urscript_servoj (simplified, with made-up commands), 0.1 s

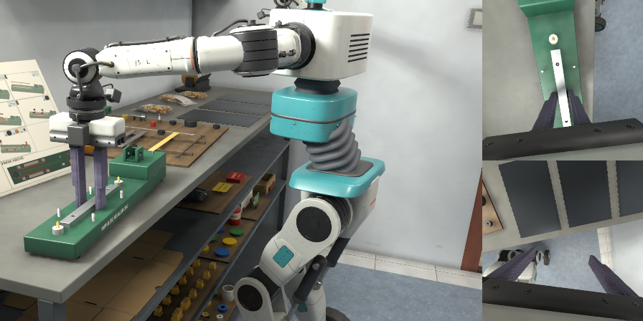R joints 107 81 -85 114 -79 109 -138, 360 -400 198, 0 0 -100, -13 -99 0, 128. L joints 80 111 -90 84 94 -82 -98, 215 692 49, -1 0 -100, -95 -32 0, 29. Torso joints 331. Base. Camera -461 1322 428, 46 -83 -30, -86 -50 5
right: servoj([1.8613, 1.4114, -1.4804, 1.9816, -1.3729, 1.8958, -2.4104])
right: rq_move(0)
left: servoj([1.4021, 1.9305, -1.5670, 1.4625, 1.6421, -1.4281, -1.7179])
left: rq_move(197)
set_torso([0.331])
set_base([0.000, 0.000, 0.0000])

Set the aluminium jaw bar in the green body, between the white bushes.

left: servoj([1.4019, 1.9307, -1.5672, 1.4634, 1.6416, -1.4273, -1.7173])
left: rq_move(187)
set_base([0.000, 0.000, -0.0002])
